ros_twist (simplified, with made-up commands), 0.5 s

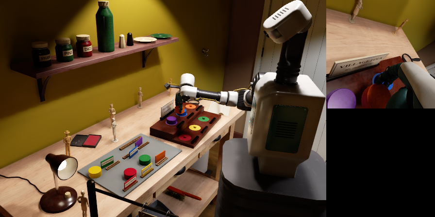R 398 -580 1012, 0 0 -100, 32 -95 -1, 48, tips 15 15 125, 24 78 125, 7 79 125, -10 42 56, -22 42 51. Base. Camera 190 878 1684, 18 -89 -42, -98 -21 2

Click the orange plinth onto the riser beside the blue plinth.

twist: {linear: {x: -0.044, y: -0.228, z: 0.027}, angular: {x: 0.00, y: 0.00, z: -0.12}}
gripper: {position: 0.034}
thumb: {thumb_x: 0.002, thumb_y: 0.001, thumb_z: -0.002}
index: {index_x: 0.000, index_y: 0.000, index_z: 0.000}
middle: {middle_x: 0.000, middle_y: 0.000, middle_z: 0.000}
ring: {ring_x: -0.001, ring_y: 0.002, ring_z: -0.002}
little: {little_x: 0.000, little_y: 0.000, little_z: 0.000}
cmd_vel: {linear: {x: 0.000, y: 0.000}, angular: {z: 0.000}}
